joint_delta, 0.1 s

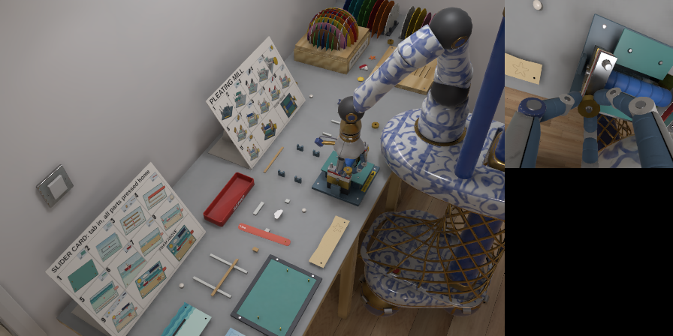R joints -97 25 -48 130 32 37 124, 255 276 122, -1 0 -100, -16 -99 0, 21, tips 0 -18 146, 17 6 145, -16 11 146. Torso joints 580. Base. Camera -139 1261 1290, 42 -54 -73, -84 -53 -9

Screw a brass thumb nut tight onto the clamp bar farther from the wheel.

R453524442499541519698484t500513494i481496491m514487491 B500500500
